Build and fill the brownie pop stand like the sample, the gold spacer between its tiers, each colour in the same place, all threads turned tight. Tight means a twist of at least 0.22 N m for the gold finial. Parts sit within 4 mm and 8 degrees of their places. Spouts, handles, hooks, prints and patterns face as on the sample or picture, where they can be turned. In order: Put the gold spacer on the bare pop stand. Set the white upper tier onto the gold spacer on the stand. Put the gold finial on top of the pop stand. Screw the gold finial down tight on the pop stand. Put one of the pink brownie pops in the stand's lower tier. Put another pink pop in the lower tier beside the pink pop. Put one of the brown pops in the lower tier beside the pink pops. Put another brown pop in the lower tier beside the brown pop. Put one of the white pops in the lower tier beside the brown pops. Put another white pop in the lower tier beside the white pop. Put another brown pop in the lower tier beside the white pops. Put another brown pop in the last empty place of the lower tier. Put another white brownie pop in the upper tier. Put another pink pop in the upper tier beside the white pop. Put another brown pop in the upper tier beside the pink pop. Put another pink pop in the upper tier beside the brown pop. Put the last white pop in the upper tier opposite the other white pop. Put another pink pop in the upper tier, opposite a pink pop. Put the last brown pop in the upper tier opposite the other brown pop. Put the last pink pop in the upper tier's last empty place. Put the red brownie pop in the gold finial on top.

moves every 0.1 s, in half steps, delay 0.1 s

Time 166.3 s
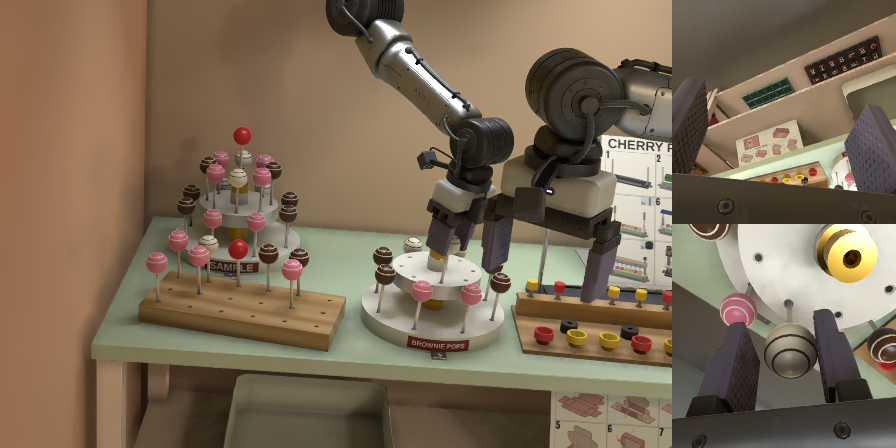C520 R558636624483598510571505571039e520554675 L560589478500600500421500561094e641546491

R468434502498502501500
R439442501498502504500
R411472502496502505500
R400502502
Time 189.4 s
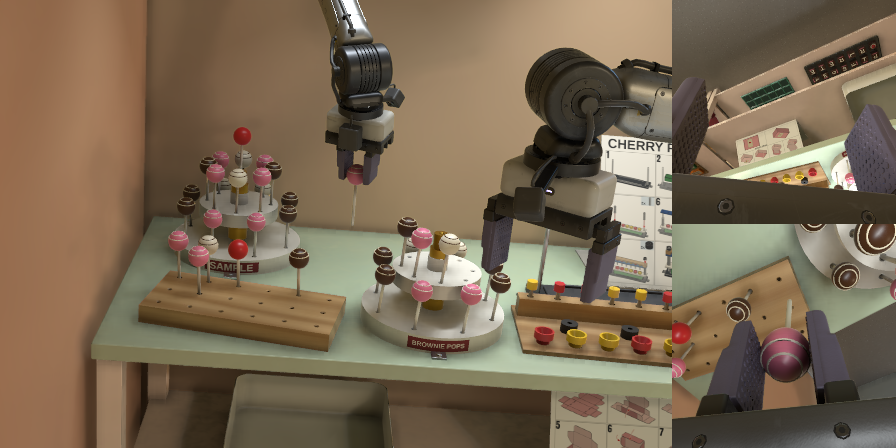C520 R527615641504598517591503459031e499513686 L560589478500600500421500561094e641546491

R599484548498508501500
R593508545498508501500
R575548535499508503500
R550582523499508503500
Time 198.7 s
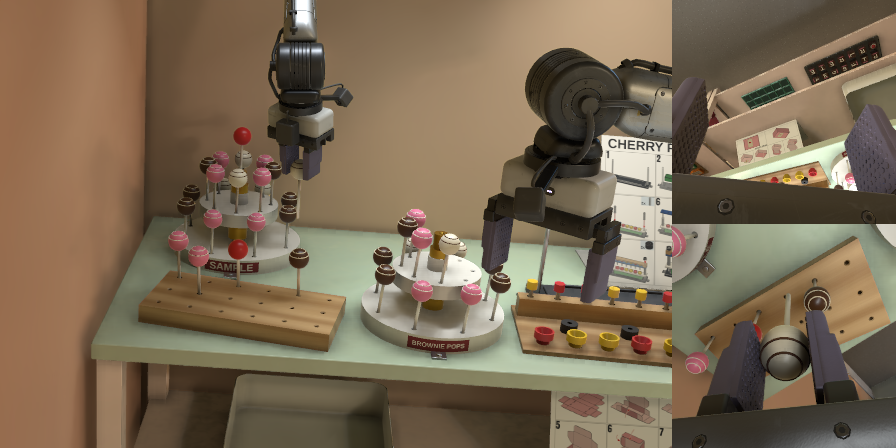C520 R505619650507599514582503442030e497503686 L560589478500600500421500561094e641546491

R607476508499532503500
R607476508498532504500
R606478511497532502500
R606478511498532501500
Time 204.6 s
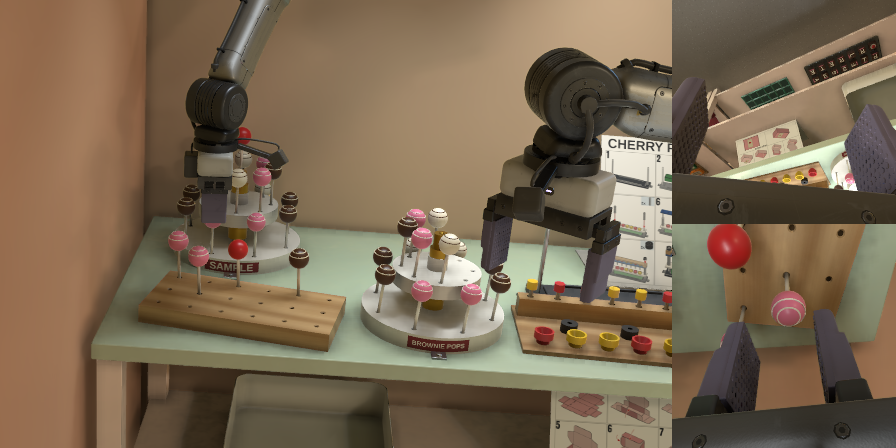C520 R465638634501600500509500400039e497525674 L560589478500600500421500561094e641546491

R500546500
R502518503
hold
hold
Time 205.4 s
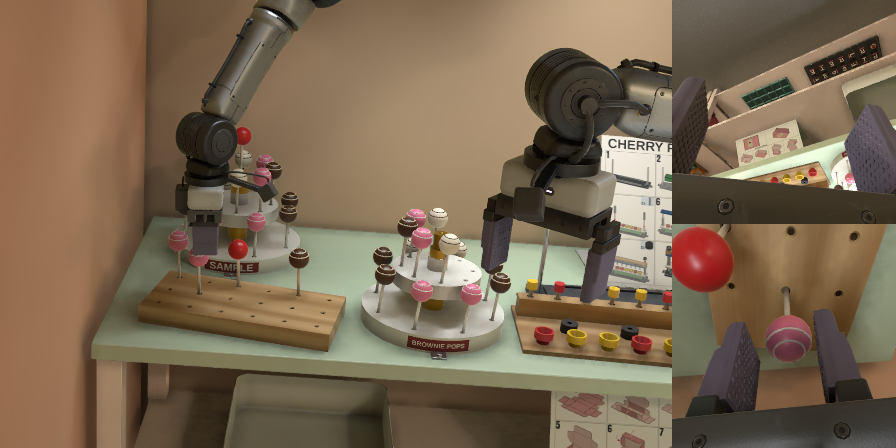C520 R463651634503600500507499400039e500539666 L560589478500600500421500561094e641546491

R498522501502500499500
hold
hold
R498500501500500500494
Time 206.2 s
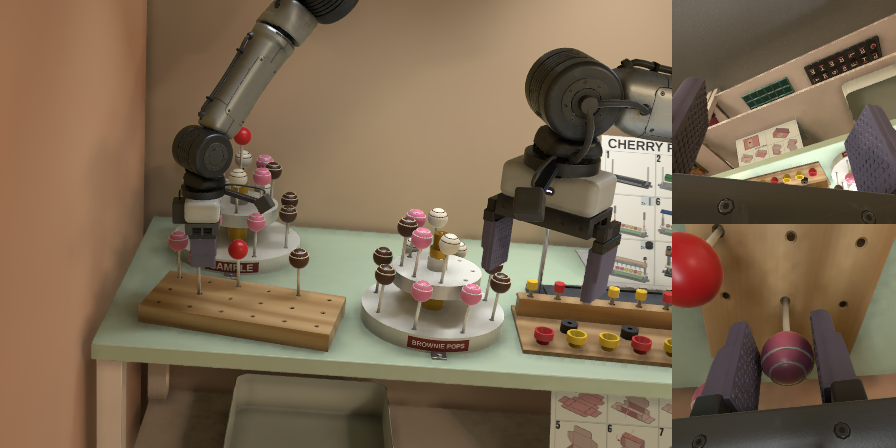C520 R463655634505600500507500400033e502544661 L560589478500600500421500561094e641546491

hold
hold
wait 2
R500498500500500500497
hold
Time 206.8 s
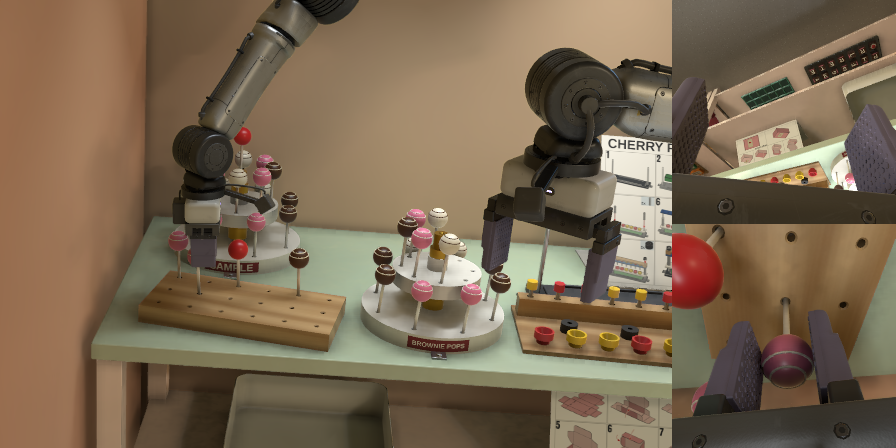C520 R463655634505600500507500400033e502544661 L560589478500600500421500561094e641546491

R500500500
hold
hold
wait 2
R500474500
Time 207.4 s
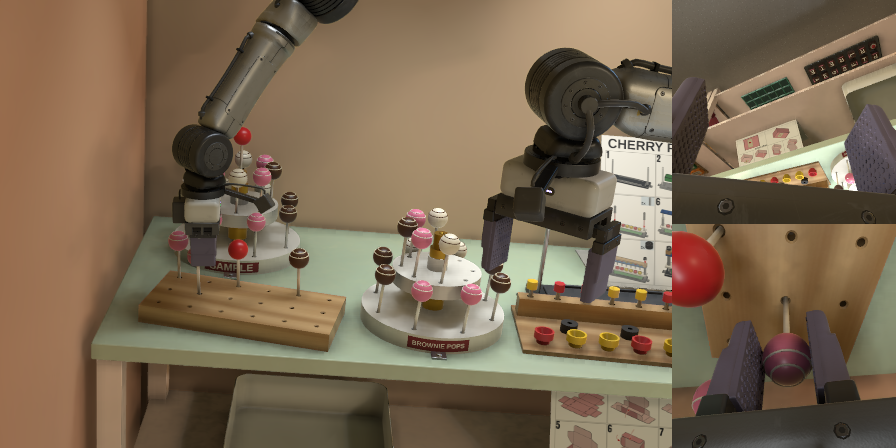C520 R463655634505600500507500400031e502544661 L560589478500600500421500561094e641546491

R499444498
R497414502
R504400502499502503500
R522394505
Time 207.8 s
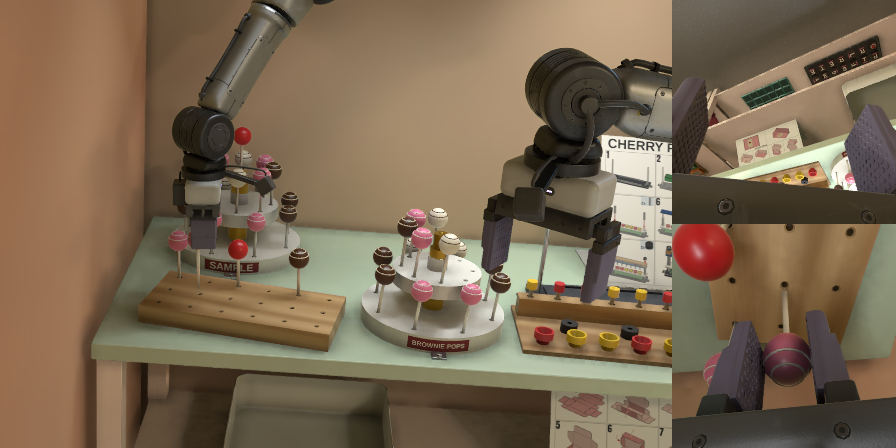C520 R462645633504600500507500400031e499535668 L560589478500600500421500561094e641546491

R545398507498502501500
R570418510498502501500
R589438512
R605460516500502500500
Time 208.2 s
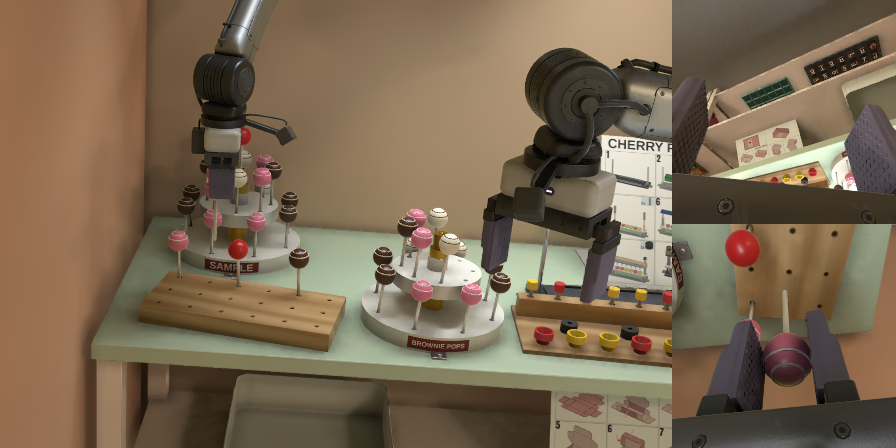C520 R471625635502600499506499400031e496515680 L560589478500600500421500561094e641546491

R611474517501502502500
R612482516
R612482516498502501500
R612482516498502501500
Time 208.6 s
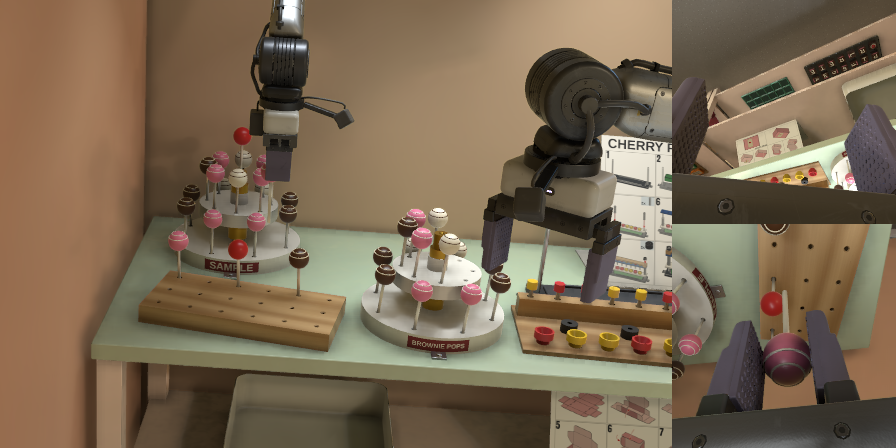C520 R496617638500600500505500400031e496503685 L560589478500600500421500561094e641546491

R612482516
R611482515498502501500
R611482517
R612482516501502502500
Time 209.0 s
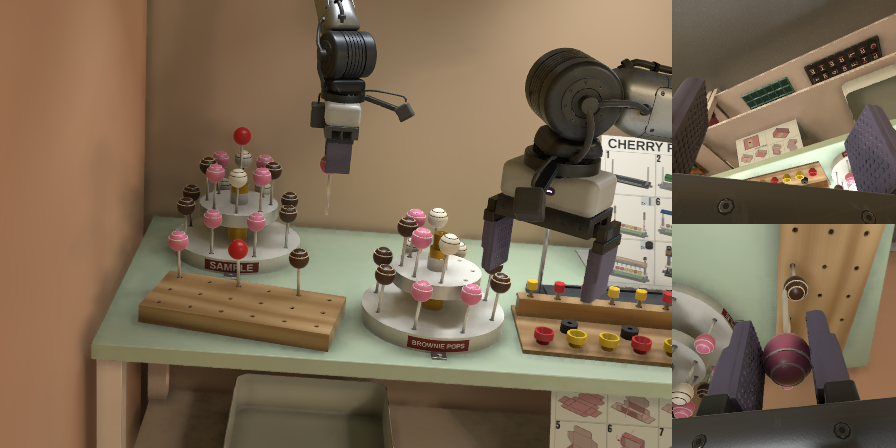C520 R519613642499600499503499400031e498503687 L560589478500600500421500561094e641546491

R611482517501502502500
R610482516499502503500
R611484517e519548507
R611486515
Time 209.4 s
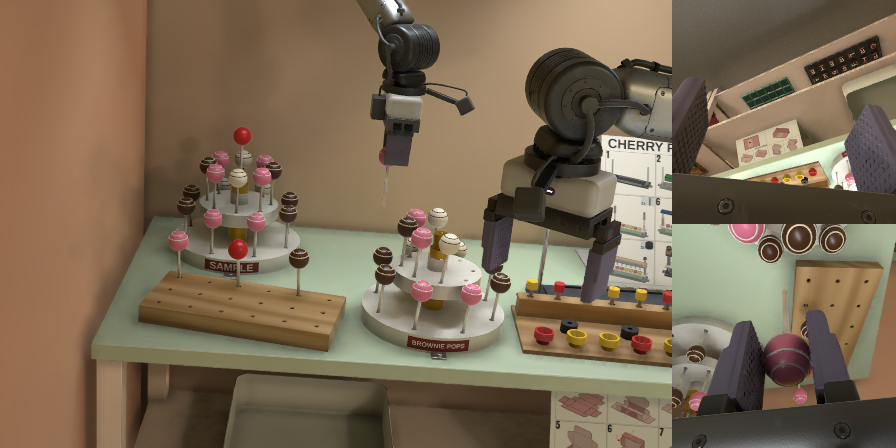C520 R539610645497600499502499400031e500508689 L560589478500600500421500561094e641546491

R610492516499500503500
R605516516499502503500
R594544514499502503500
R566576510499502503500
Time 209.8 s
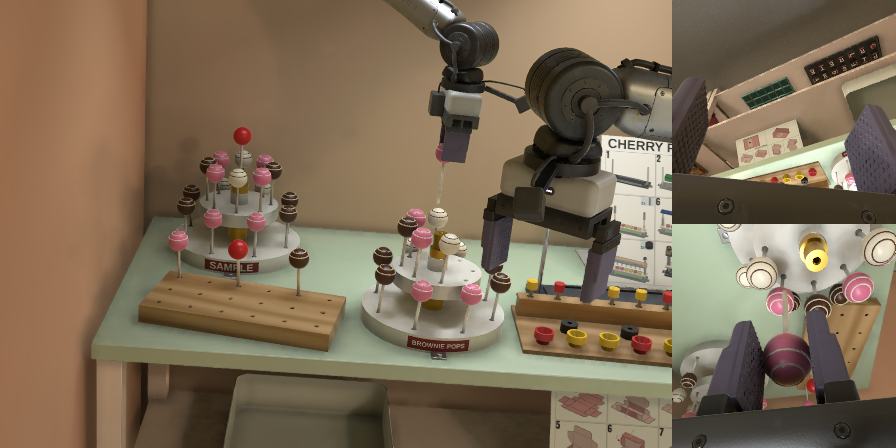C520 R562609648496600498501498400031e508522691 L560589478500600500421500561094e641546491

R538594507
R514592503501502502500e532558487
R504574500e521542484
R500544500
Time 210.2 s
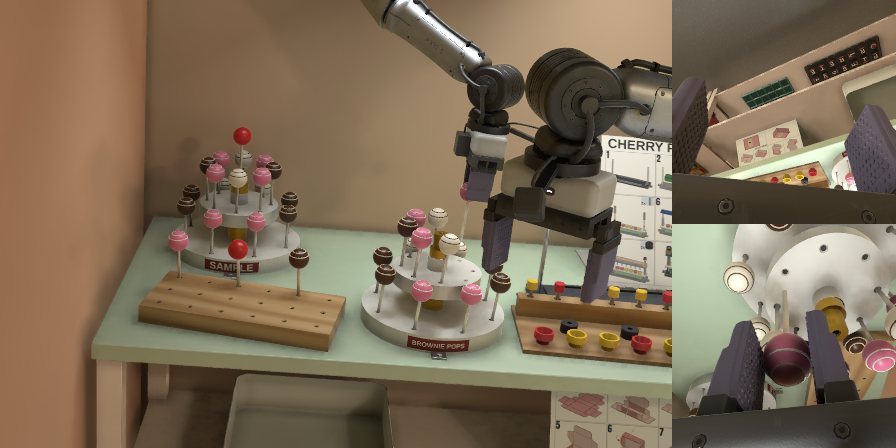C520 R572627650494600498500498400031e518538691 L560589478500600500421500561094e641546491

hold
hold
hold
hold
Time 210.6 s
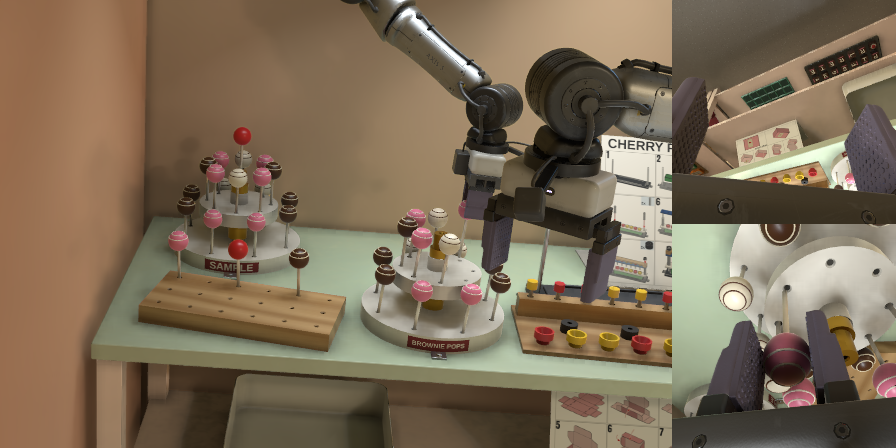C520 R572632650494600498500498400031e520541690 L560589478500600500421500561094e641546491

R499502498
R500508496
R500512496
R501516497
R499516498
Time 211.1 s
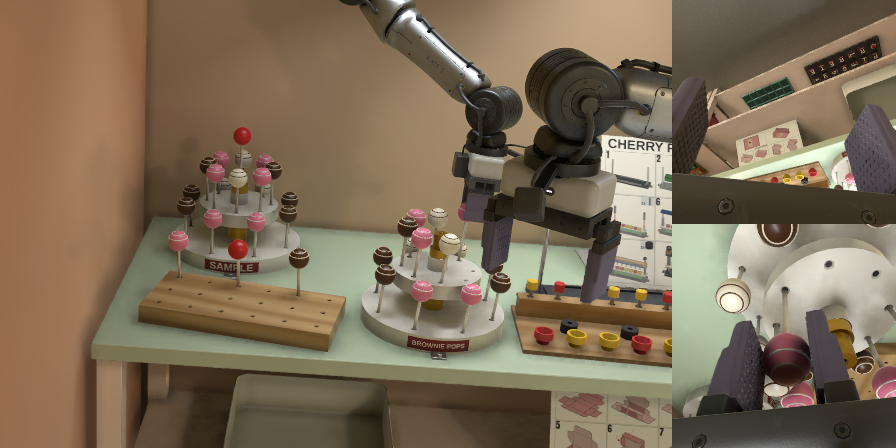C520 R572634649494600498500498400031e520542689 L560589478500600500421500561094e641546491

R499518498
R498516501
R498514501
hold
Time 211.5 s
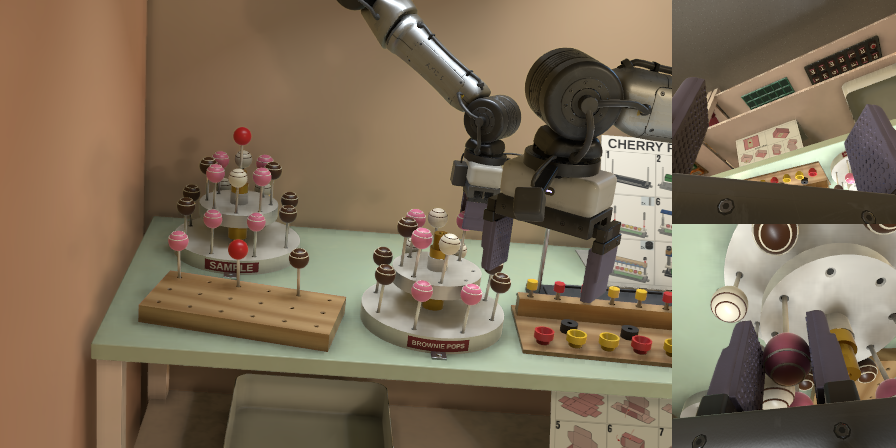C520 R572638649494600498500498400031e521544689 L560589478500600500421500561094e641546491

hold
hold
R500500500500500500509
hold
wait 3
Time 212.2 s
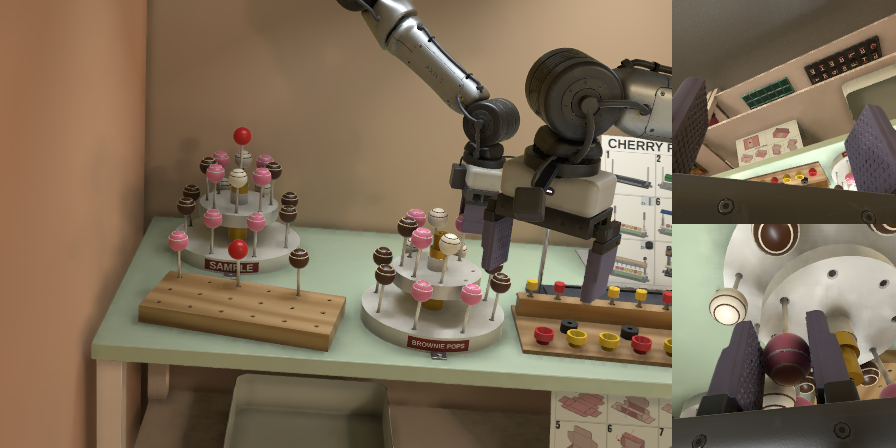C520 R572639649494600498500498400032e521544689 L560589478500600500421500561094e641546491

hold
R500496500
R498468501502496499500
R488442500503490498500
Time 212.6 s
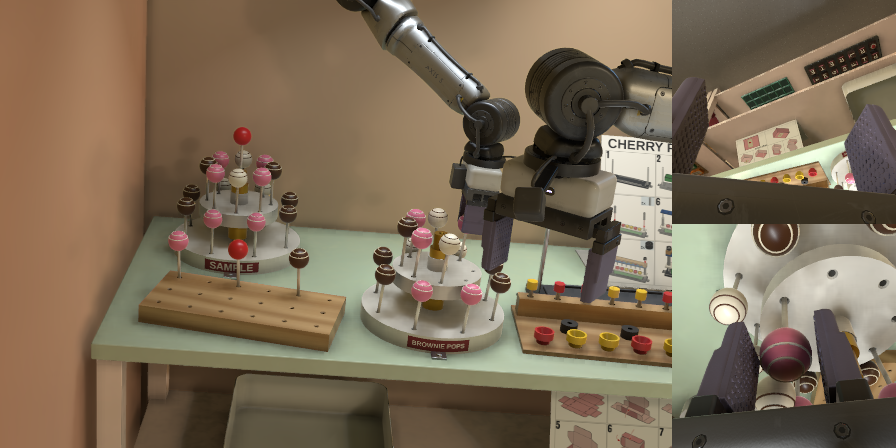C520 R572638649494600498500498400040e520543689 L560589478500600500421500561094e641546491

R455438496508484495500
R419454488510478494500
R394476482511478495500
R389492483511480495500
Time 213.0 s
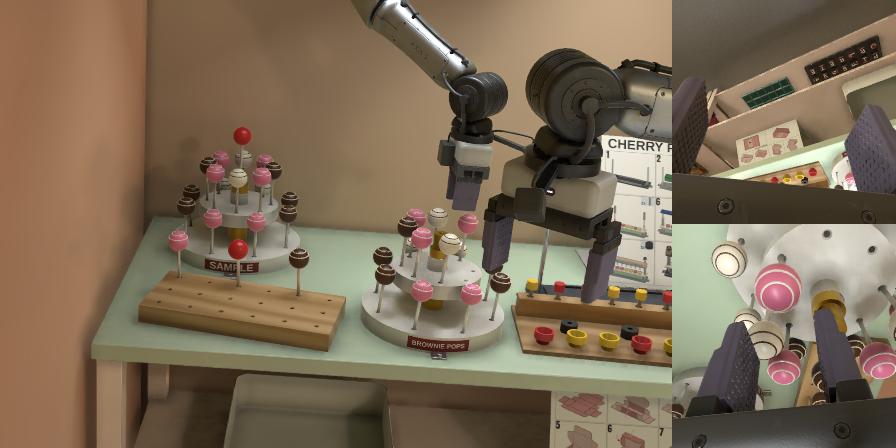C520 R560626648497600504513504401040e509531687 L560589478500600500421500561094e641546491

R388502481510482494500
R387504482508480495500
R385506483508480495500
R388508484510480494500
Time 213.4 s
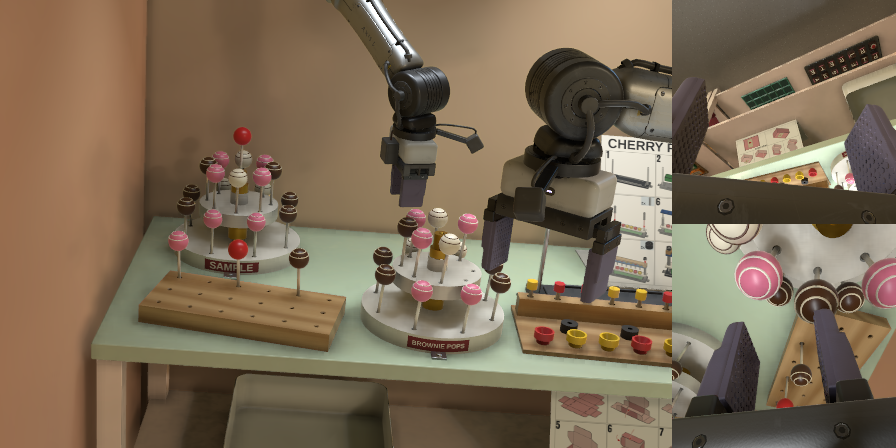C520 R540627644500600510525510404040e502523685 L560589478500600500421500561094e641546491

R388512481511480495500e477486475
R391520482511480495500e480498472
R405542485512476492500
R421566488512474492500
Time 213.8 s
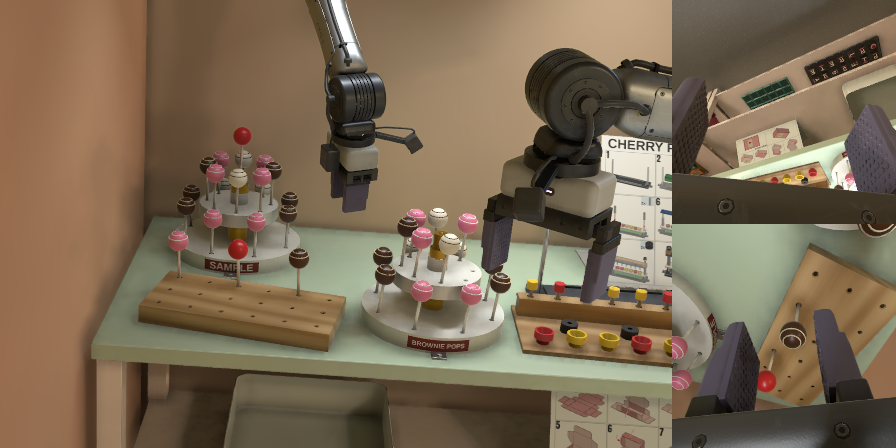C520 R514630640502598519541516410040e497521678 L560589478500600500421500561094e641546491

R451576493511478495500
R477572498510482496500
R494546502
hold
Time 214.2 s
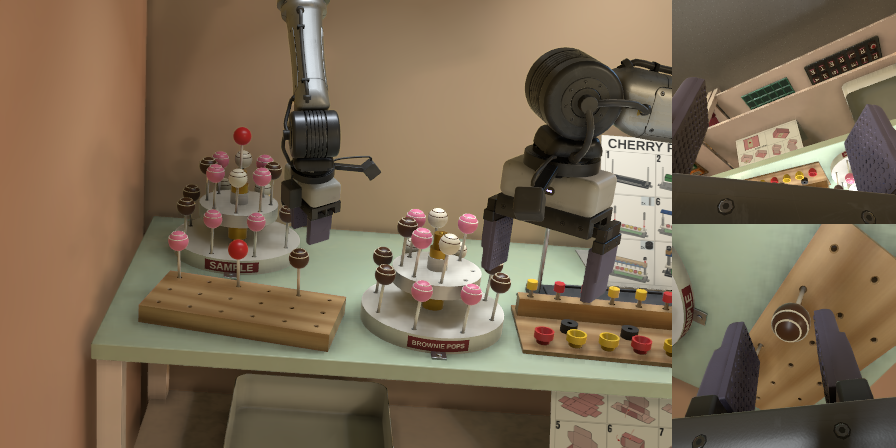C520 R504643639503597526554520418040e498531672 L560589478500600500421500561094e641546491

hold
hold
R496520500502500496500
R489540502506502494500
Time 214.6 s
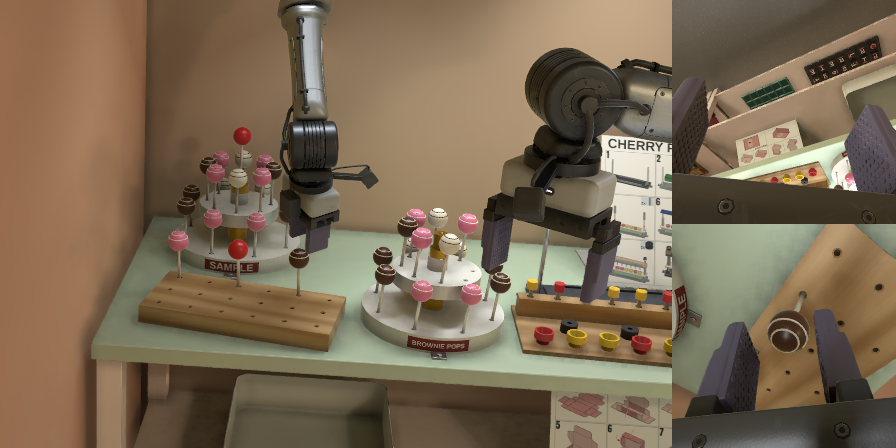C520 R504646639503596526555520419040e499532671 L560589478500600500421500561094e641546491

R489546502504502495500
R492538503
R495522503
R498508501
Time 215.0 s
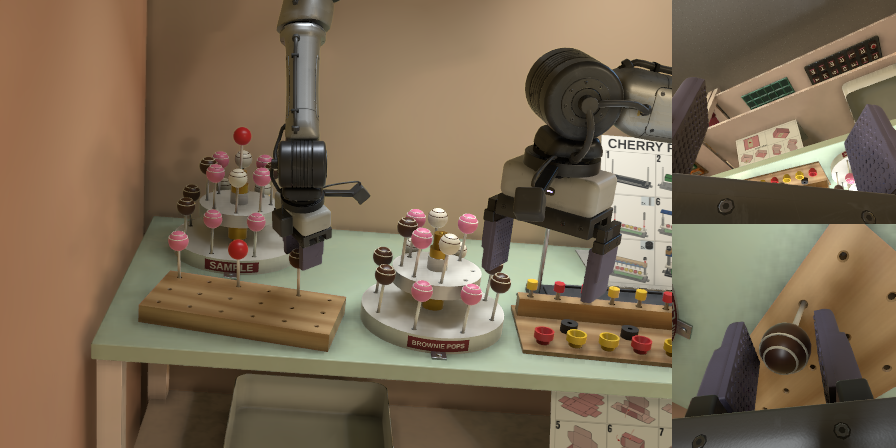C520 R502655640506596529555521419040e501539667 L560589478500600500421500561094e641546491

hold
R499500503500500500494
R500500500
R500500500
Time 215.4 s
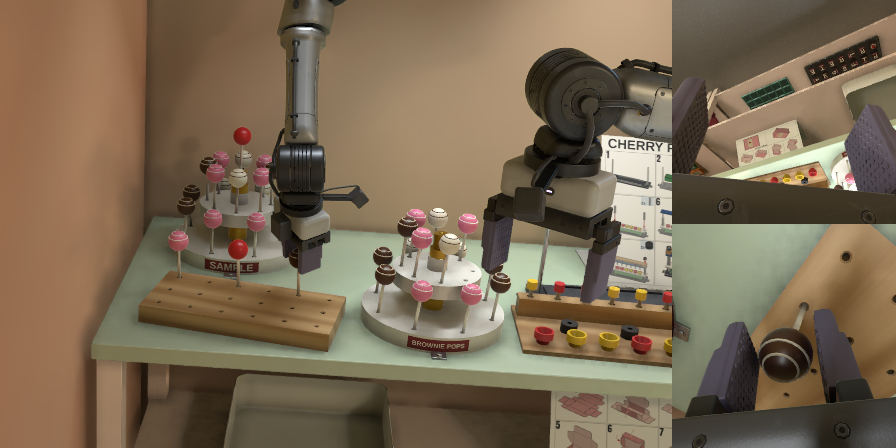C520 R502655640506596529555521419040e501539667 L560589478500600500421500561094e641546491

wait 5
R500500500500500500496
hold
hold
hold
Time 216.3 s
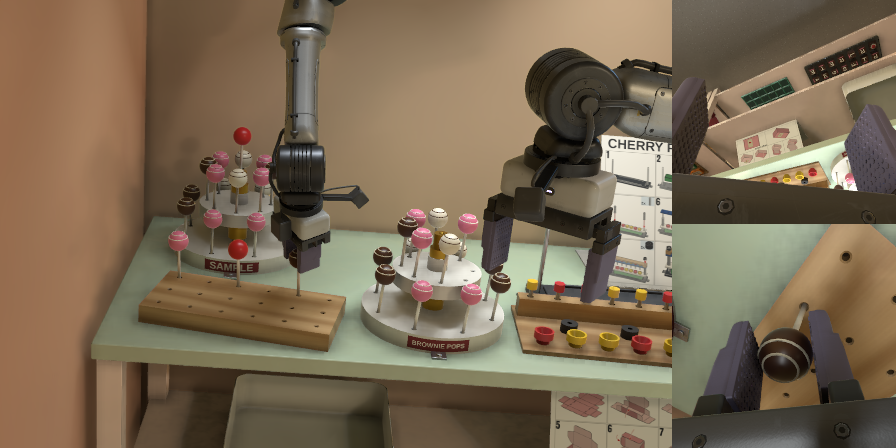C520 R502655640506596529555521419034e501539667 L560589478500600500421500561094e641546491

hold
hold
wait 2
R498474501500498500500
R497444499500496500500
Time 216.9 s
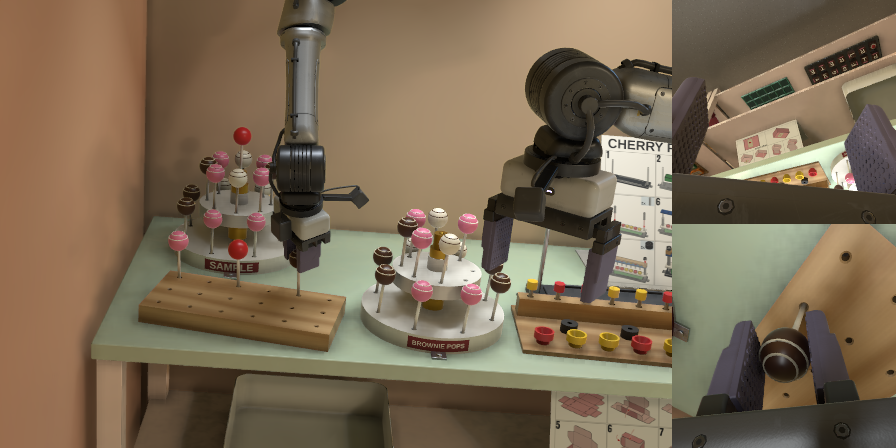C520 R502655640506596529555521419030e501538667 L560589478500600500421500561094e641546491

R496416500500488500500
R499404498500480500500
R500394500500476500500
R502390499498474501500
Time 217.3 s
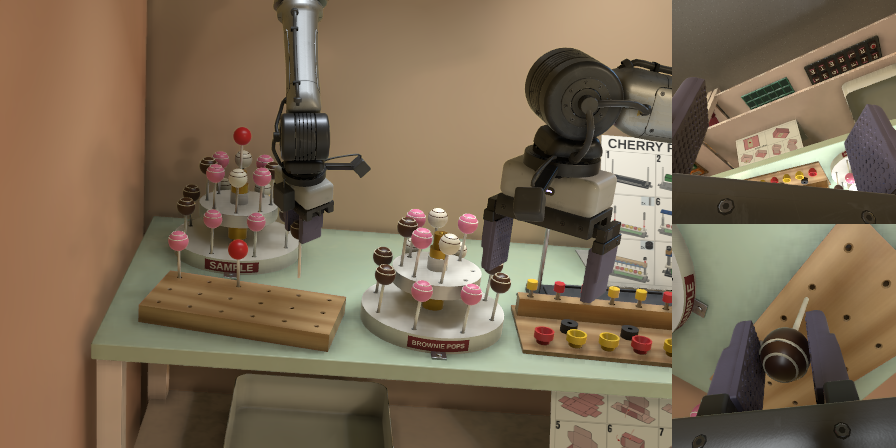C520 R502637640503596529563521425030e496524675 L560589478500600500421500561094e641546491

R514394500499470503500
R532400501499468503500
R559418500500468500500
R582438502500468500500
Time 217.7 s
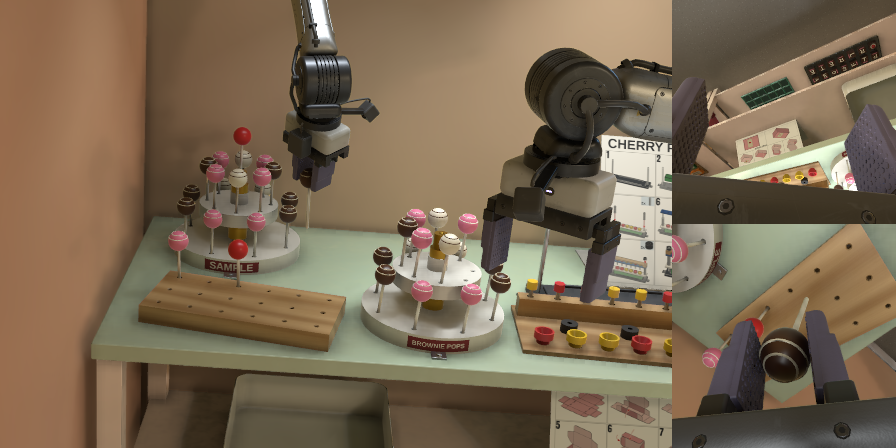C520 R506615640495596528577522440030e495510681 L560589478500600500421500561094e641546491

R601464502498468501500
R606484503499470503500
R608494502501474502500e509552487
R612496500500474500500e510562482
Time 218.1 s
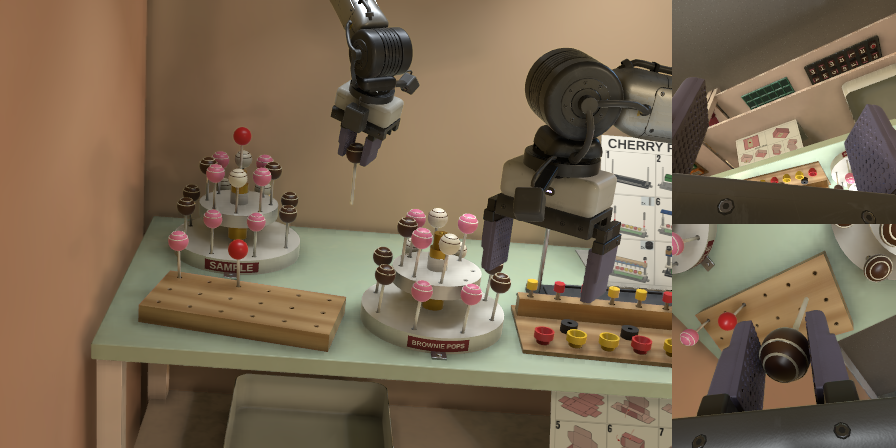C520 R526608640488596526588523458030e496515681 L560589478500600500421500561094e641546491

R610496501498474501500
R611498503498474501500
R611500503501474502500
R608506502501474502500
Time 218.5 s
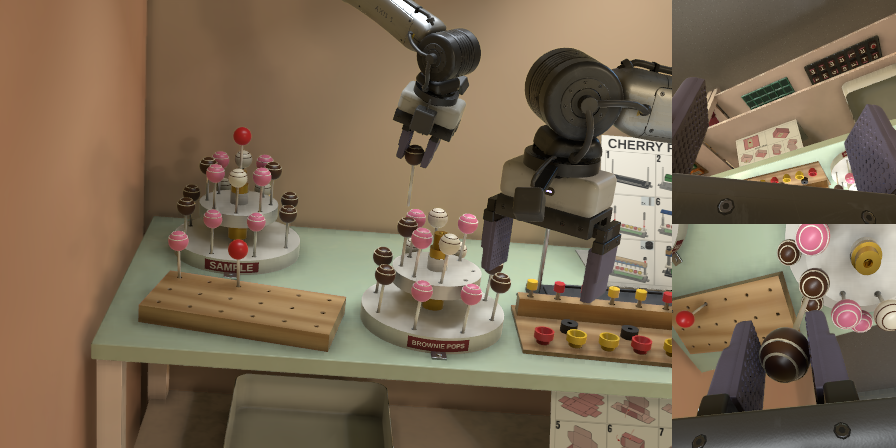C520 R547607641483596523593523473030e500526678 L560589478500600500421500561094e641546491

R601526502500470500500
R589548502498468501500
R565574501499468503500e550576466
R542592499499468503500
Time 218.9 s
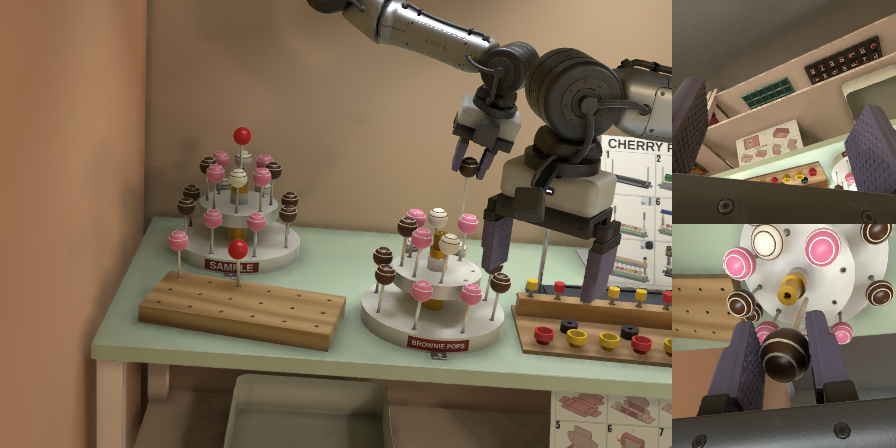C520 R570614641476596517597525496030e513550672 L560589478500600500421500561094e641546491

R517590496500474500500
R504572500500484500500
R498540501500492500500
hold
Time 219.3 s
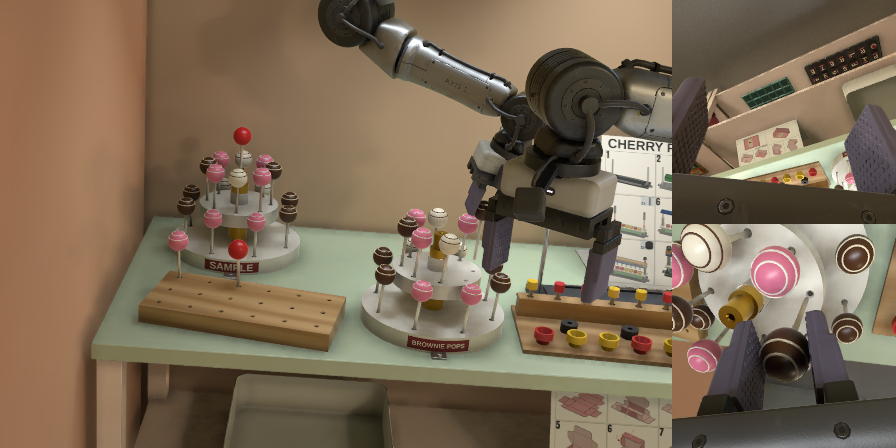C520 R573630641473595513596526511030e517556668 L560589478500600500421500561094e641546491

hold
hold
R501500497
R501502494
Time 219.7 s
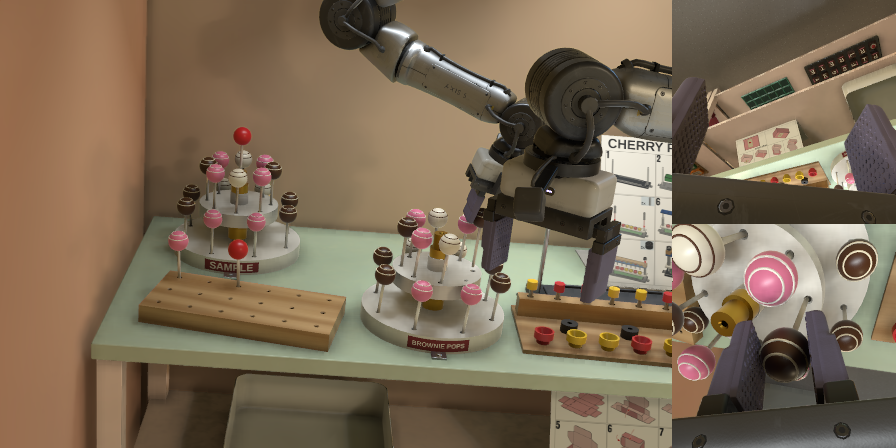C520 R573632641473595513596526512030e518557668 L560589478500600500421500561094e641546491

R501504494
R501506497
R500512500
R498516501
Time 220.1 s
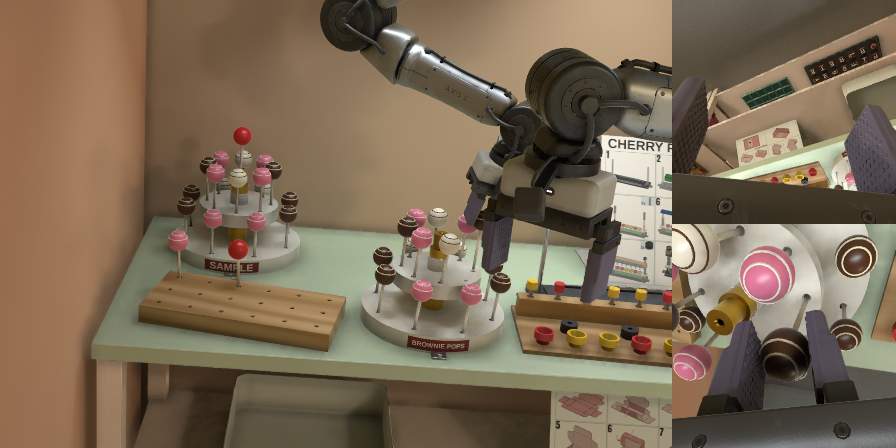C520 R573634640473595513596525512030e518557667 L560589478500600500421500561094e641546491

R498516501
R497516499
R499516498
R500514500
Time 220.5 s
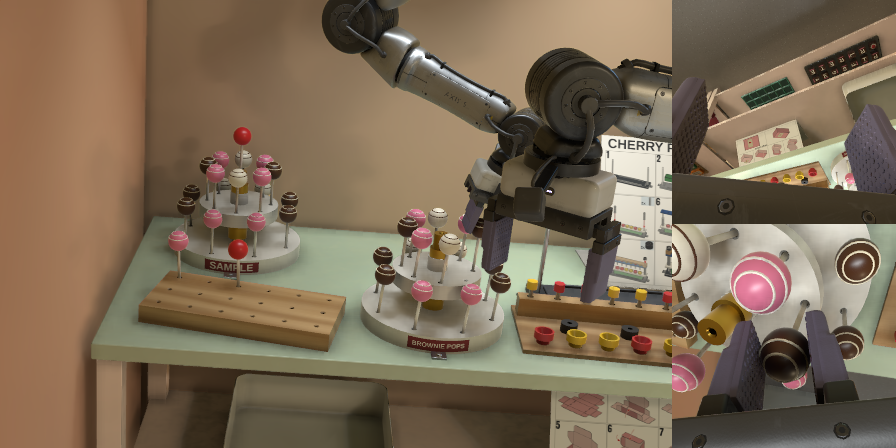C520 R573637640473595513596526512030e519558667 L560589478500600500421500561094e641546491

R500508500
hold
hold
hold
R500500500500500500510
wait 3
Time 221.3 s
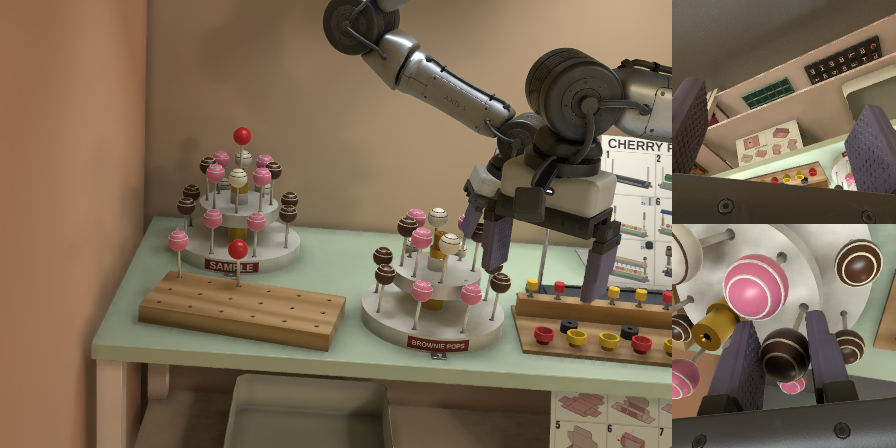C520 R573638640473595513596526512030e519558667 L560589478500600500421500561094e641546491

hold
hold
R503496501
R506470501500502500500e493494500
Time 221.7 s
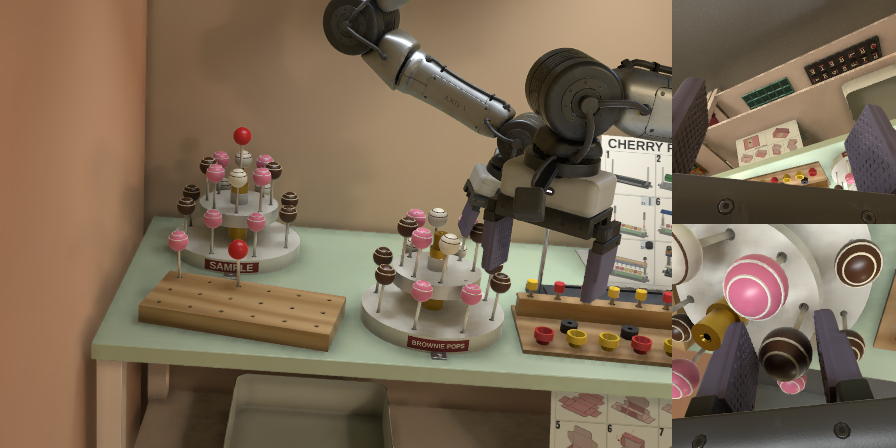C520 R573638640473595513596526512040e519558667 L560589478500600500421500561094e641546491

R501444502500504500500
R472432504499508503500
R438436506500510504500
R410458508500512504500
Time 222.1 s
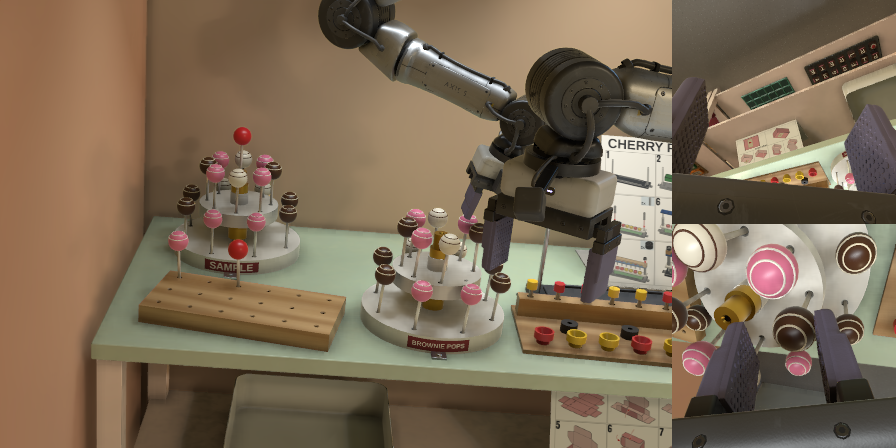C520 R572629640473595514596526509040e516555668 L560589478500600500421500561094e641546491

R397482509499510503500
R392500509499510503500
R390508510499510503500
R391510508499510503500e462434510
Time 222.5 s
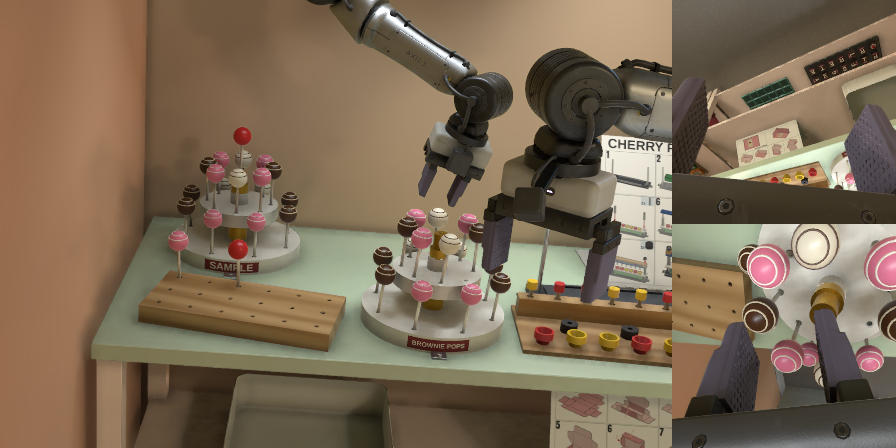C520 R549624643472595516596528501040e503536675 L560589478500600500421500561094e641546491

R392510509499508503500
R391510508499508503500
R393510511499510503500
R392508509499510503500
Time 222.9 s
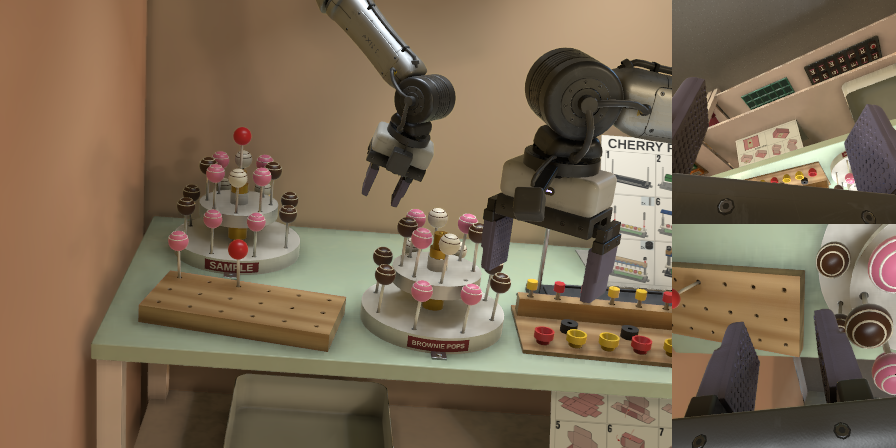C520 R526626644471594518595530495040e498524677 L560589478500600500421500561094e641546490

R392510509500510504500
R391510508500508504500
R394510508499508503500
R392508509499510503500
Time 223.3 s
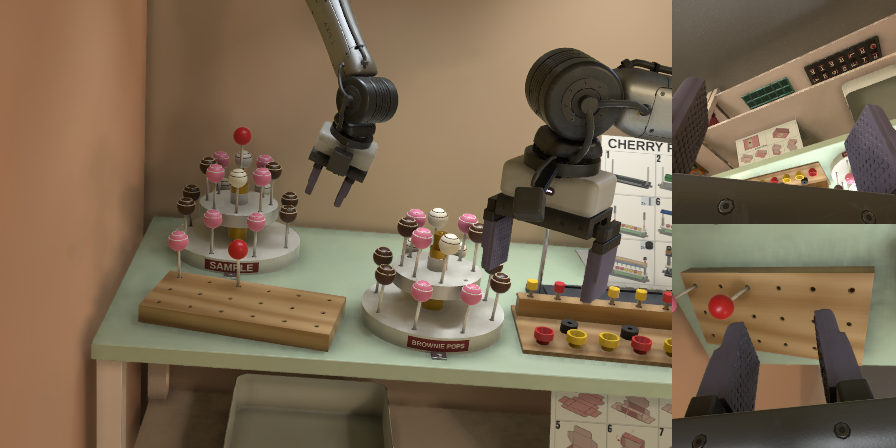C520 R506628646470593519594532489040e496518678 L560589478500600500421500561094e641546490

R394510508499510503500
R394510508499510503500
R394510508499510503500
R391512508499508503500
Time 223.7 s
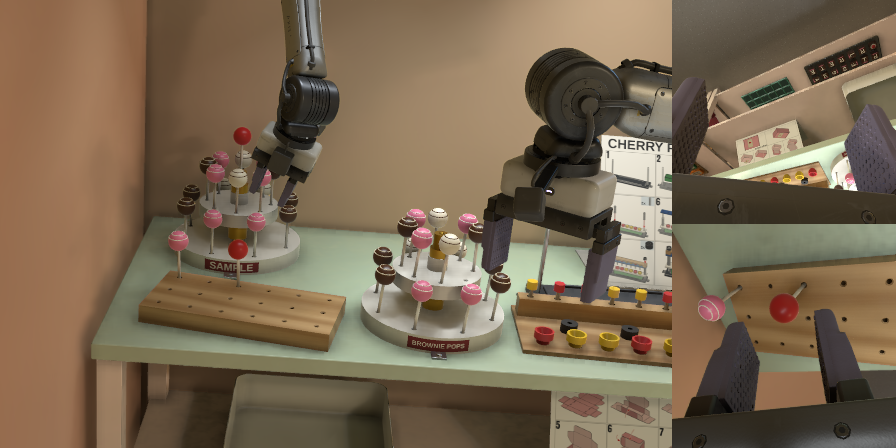C520 R481630648470593521592534481040e494515677 L560589478500600500421500561094e641546491

R396518507499508503500e490514473
R401534508500510504500
R414550507500510504500
R445564507499510503500
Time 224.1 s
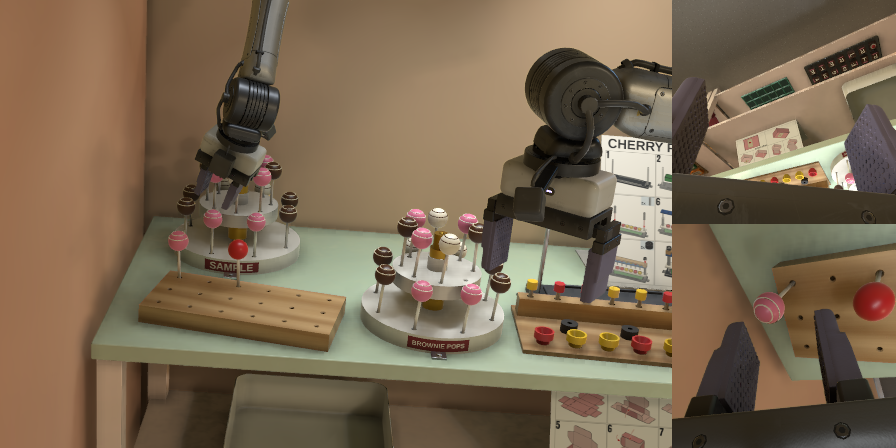C520 R459636650470592523590536475040e493522670 L560589478500600500421500561094e641546491

R473564503499508503500
R493544500
R500518500501502502500
hold
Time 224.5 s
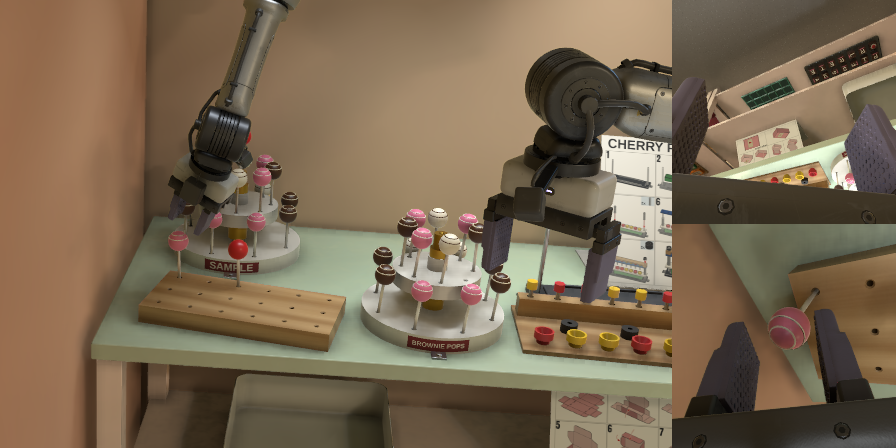C520 R454646650470592524588537471040e494530664 L560589478500600500421500561094e641546491

hold
hold
hold
R492518498502500499500
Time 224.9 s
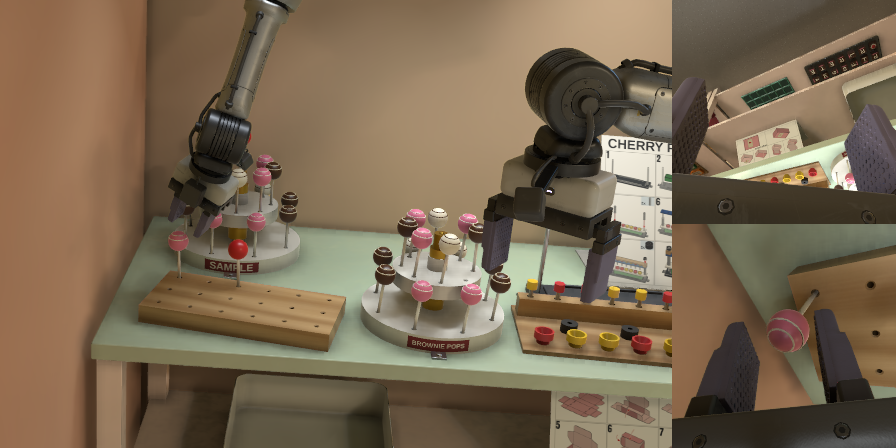C520 R454646650469592525588537470040e495531664 L560589478500600500421500561094e641546491

R485536495503502498500
R485544495503502498500
R487536499
R492520503503500501500
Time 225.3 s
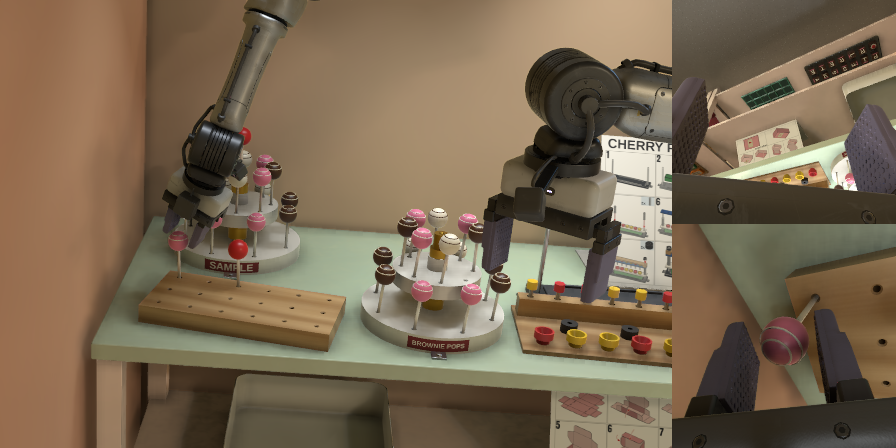C520 R451652650471592527588537470040e496537659 L560589478500600500421500561094e641546491

hold
R498500501
R498500501500500500493
hold
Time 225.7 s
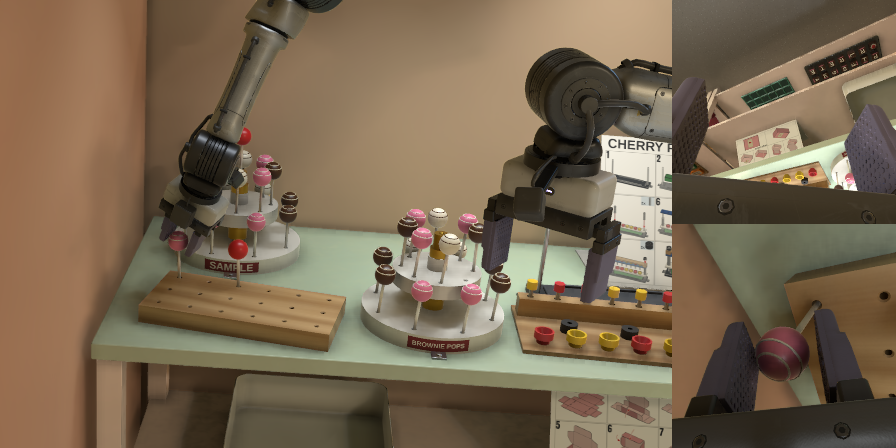C520 R450655650470591528588537471040e497540656 L560589478500600500421500561094e641546491

hold
hold
hold
hold
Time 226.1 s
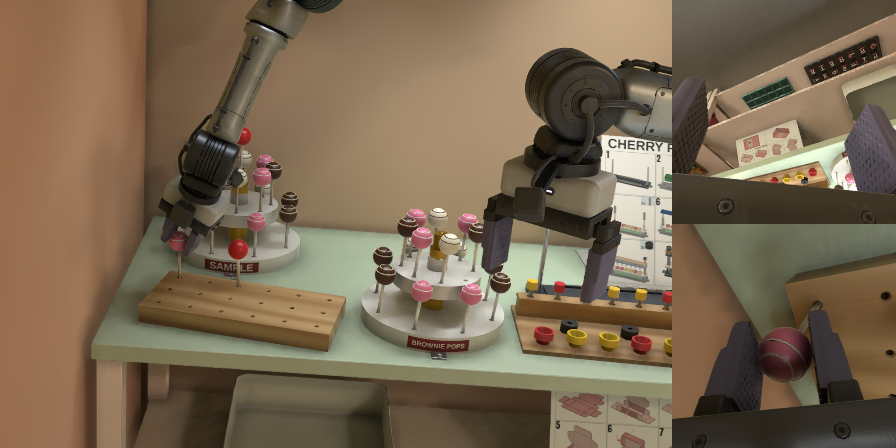C520 R450655650471591528588537471033e497540656 L560589478500600500421500561094e641546491

hold
hold
R500500500500500500497
hold
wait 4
